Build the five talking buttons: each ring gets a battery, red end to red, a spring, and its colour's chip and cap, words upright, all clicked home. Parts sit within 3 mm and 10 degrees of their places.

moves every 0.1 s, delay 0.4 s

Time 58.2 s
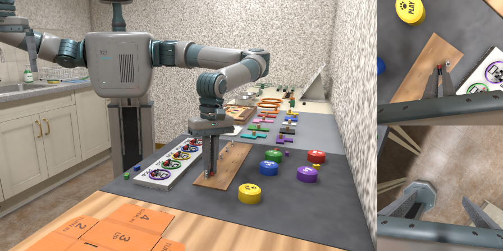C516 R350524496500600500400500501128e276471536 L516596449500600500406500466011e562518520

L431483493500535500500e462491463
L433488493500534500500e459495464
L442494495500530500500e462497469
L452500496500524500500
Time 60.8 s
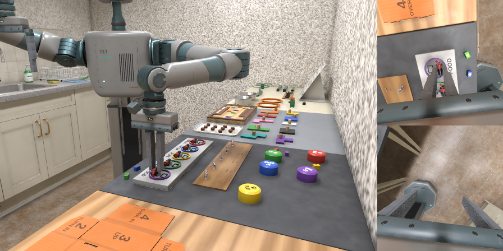C516 R349524496500600500400500501128e276470536 L475592444500600500408500539017e539517500

L498490496
hold
hold
hold
L500499501499500500483
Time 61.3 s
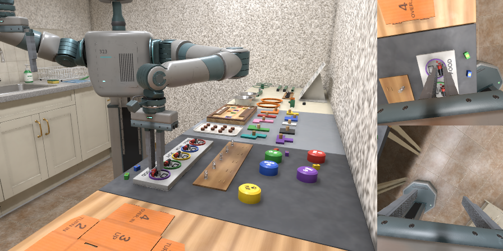C516 R349524496500600500400500501128e276470536 L475590443500600500408500539017e539516499

hold
hold
hold
hold
L501501502
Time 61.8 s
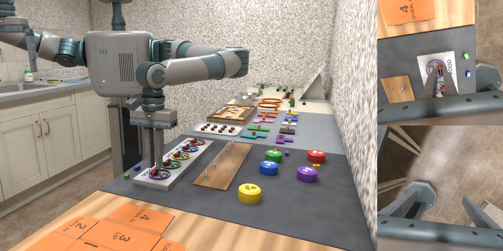C516 R349524496500600500400500501128e276470536 L475589443500600500408500539000e539516499

L501504502
L501507502
L500509501
L500511501
L500512501
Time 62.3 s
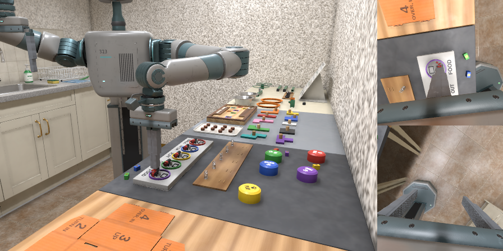C516 R349524496500600500400500501128e276470536 L475590443500600500408500539000e539516499

L501510501
hold
hold
L501502501
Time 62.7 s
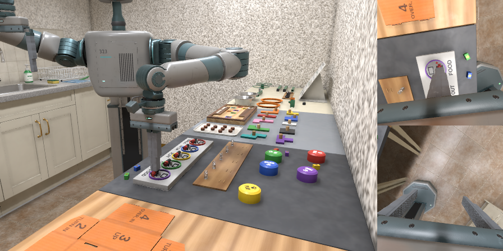C516 R349524497500600500400500501128e276470536 L475591443500600499408500539000e539517499

L502495503500499500523
L511485512500497500500
L523476524500494500500
L537473539500491500500
L547478550500489500500
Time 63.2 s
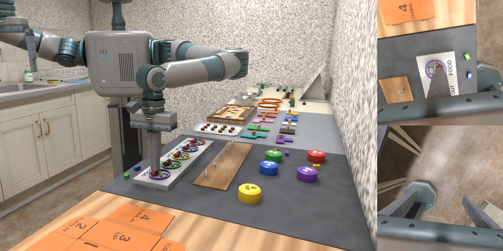C516 R349524497500600500400500501128e276470536 L475591443500600500408500539000e539517499

L554485556500488500500
L556489558500488500500
L557492558501488500500e551493560
L556494558501488500500
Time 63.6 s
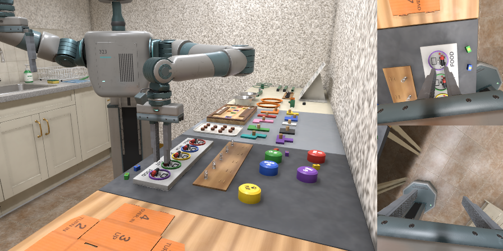C516 R349524496500600500400500501128e275470536 L483584451500600499405501532023e551513508

L556496558501487500500
L556497559501487500500
L556499559501488500500
L556502559501488500500
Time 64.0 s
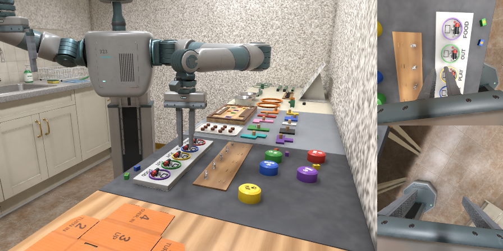C516 R350524496500600500400500501128e276471536 L502581471500600498402501518023e569511529

L553505556501488500500
L549507552501489500500
L541509544501491500500
L533511535501493499500
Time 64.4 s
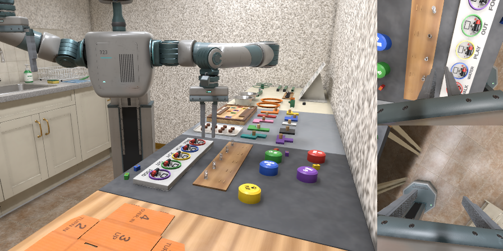C516 R350524497500600500400500501128e276471536 L522580491500600499400500503023e582511557

L522512524
L513512515
L506508508
L502504504500500500500
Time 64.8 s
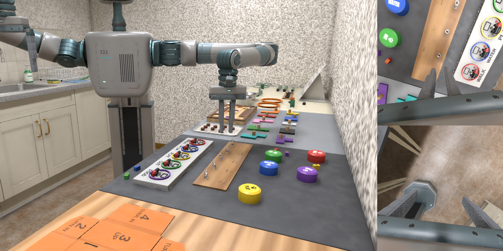C516 R350524497500600500400500501128e276471536 L537583507500600499400500492023e586511577

hold
hold
hold
L499504500
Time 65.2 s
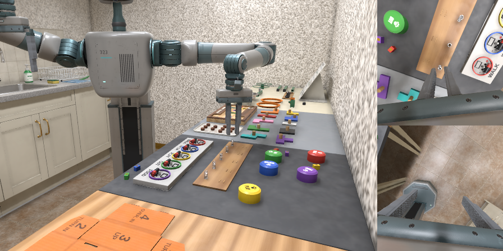C516 R350524496500600500400500501128e276471536 L543587514501600500401501488023e587511586

L499510499
L499514500
L499514500
L499511501
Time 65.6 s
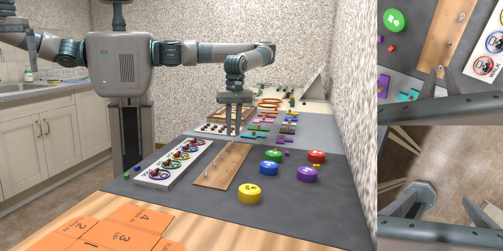C516 R350524496500600500400500501128e276471536 L543588514500600500401500488023e587511586

L499507501
L499504501
hold
hold
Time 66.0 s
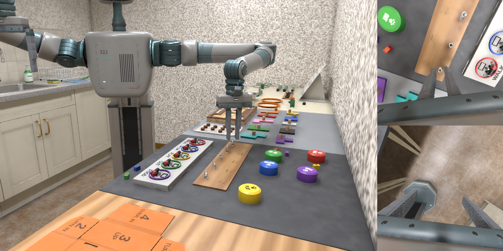C516 R350524496500600500400500501128e276471536 L543593513500600500401500488023e587511585

hold
L500499501500500500477
hold
hold
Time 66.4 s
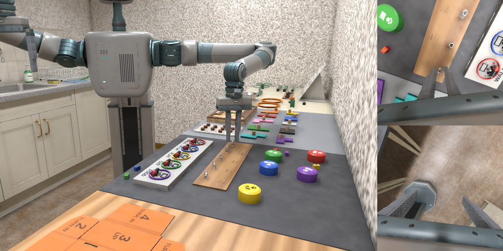C516 R350524496500600500400500501128e276471536 L543594513500600500401500488023e587512585

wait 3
L499490501
L497481501
L487474501
L474474501
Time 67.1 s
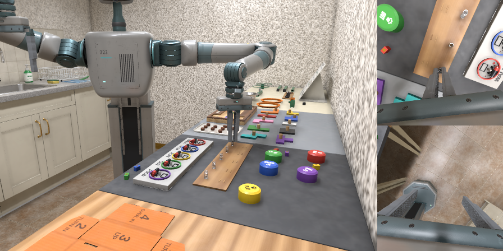C516 R350524496500600500400500501128e276471536 L543594513500600500401500488010e587512585

L457477500
L446481500e497499457
L441487499e494499449
L443492498e492498446
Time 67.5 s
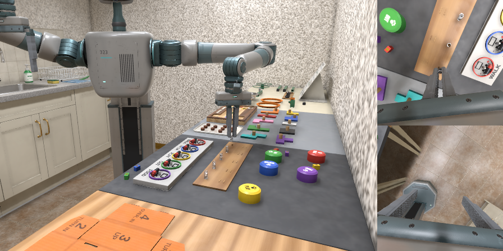C516 R350524497500600500400500501128e276471536 L540587513500600499401500488010e587511584

L451498498
L461501497
L472505501
L480507505
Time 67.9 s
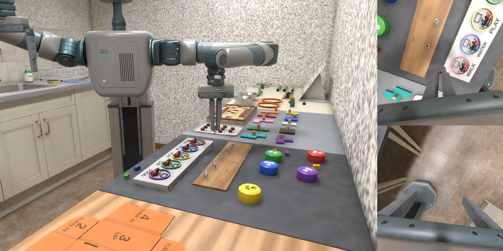C516 R350524496500600500400500501128e276470536 L521582513501600500401501488009e585511567

L489505506
hold
hold
hold
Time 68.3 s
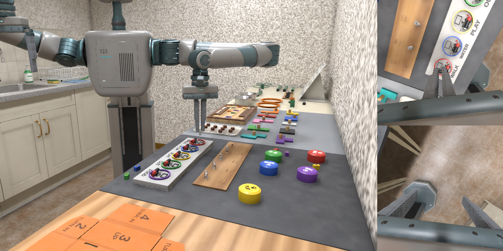C516 R350524496500600500400500501128e276470536 L510583512501600500401501488009e582511557

L500503501
L500507501
L500510502
L500510501
L500510501
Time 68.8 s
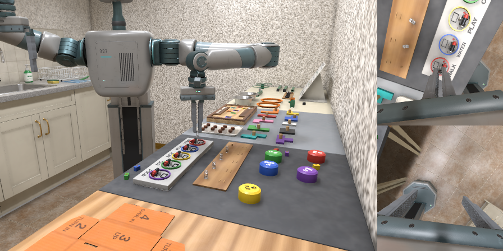C516 R350524496500600500400500501128e276470536 L508584513500600500401500488009e582512555

L500509501
L500508501
L500506501
L500504501
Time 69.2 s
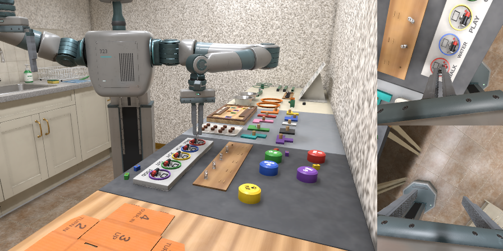C516 R350524496500600500400500501128e276470536 L508587513500600500401500488009e582514555

hold
hold
hold
L499500501500500500510
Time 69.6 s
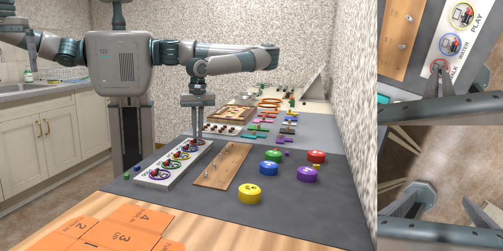C516 R350524496500600500400500501128e276470536 L508590513500600500401500488009e582514555

hold
hold
hold
L500498501
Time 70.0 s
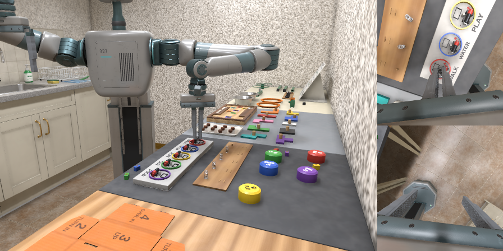C516 R350524496500600500400500501128e276470536 L508591513500600500401500488017e582515555

L500494501
L502489500499500500503
L509484494
L520482488
L533484479
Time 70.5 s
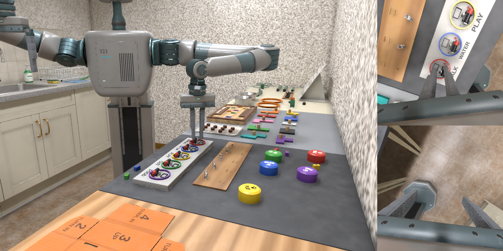C516 R350524496500600500400500501128e276470536 L508591513500600500401500488019e582515555

L542489473
L546494471
L544499472500500500500
L538502476
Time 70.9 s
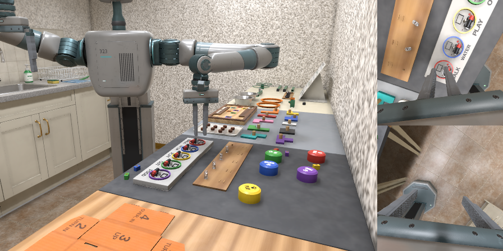C516 R350524496500600500400500501128e276470536 L512586511500600499401500488022e582513557

L530505481
L521507487
L513508493
L506506497
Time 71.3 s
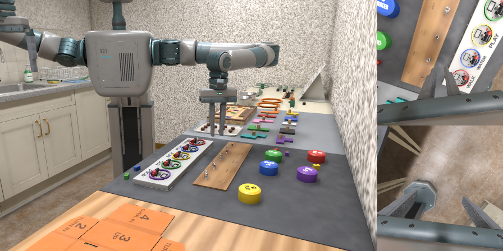C516 R350524496500600500400500501128e276470536 L529584499499600500401499488022e584512564

hold
hold
hold
hold
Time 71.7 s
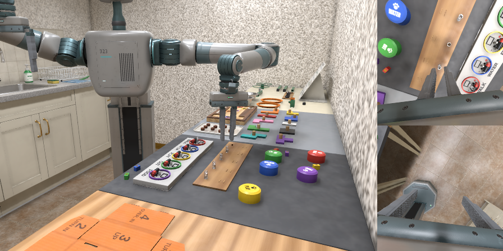C516 R350524496500600500400500501128e276470536 L535587496500600500401500488022e584512565

hold
L499504501
L499510501
L499514501
L499514501
L499511501
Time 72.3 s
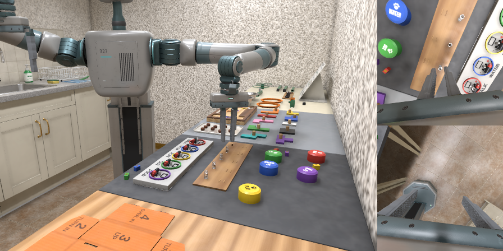C516 R350524496500600500400500501128e276470536 L535587496500600500401500488022e584512565

L499507501
L500504501
hold
hold
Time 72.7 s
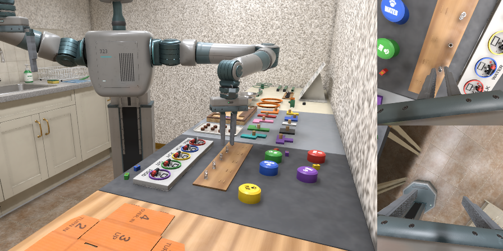C516 R350524496500600500400500501128e276470536 L535592496500600500401500488022e584513564

hold
L499499501500500500477
hold
hold
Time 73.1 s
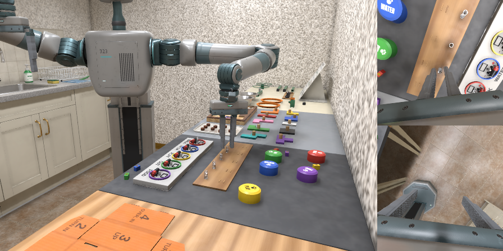C516 R350524496500600500400500501128e276470536 L535594496500600500401500488022e584514564

hold
hold
hold
L500490501
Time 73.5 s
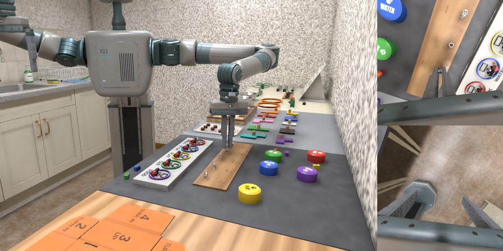C516 R350524496500600500400500501128e276470536 L535594496500600500401500488010e584514564

L498481501
L488474501e499493492
L474473501e496492482
L457477501
L446481500
L441487501
L443492501
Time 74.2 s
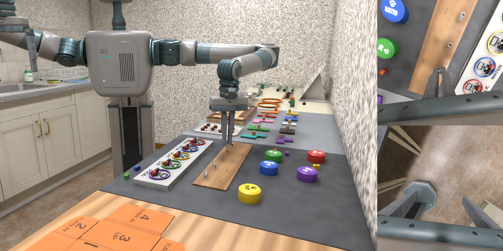C516 R350524497500600500400500501128e276470536 L533588496500600499401500488010e584512563

L450497502
L459501502
L472505501
L482507501
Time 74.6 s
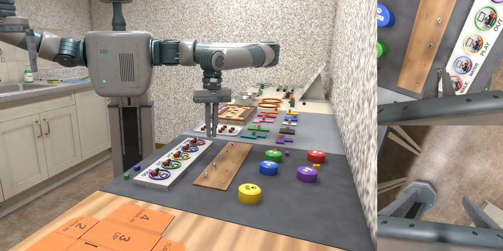C516 R350524496500600500400500501128e276470536 L515582495501600500401501488010e579511548

L492506501
hold
hold
L500499501
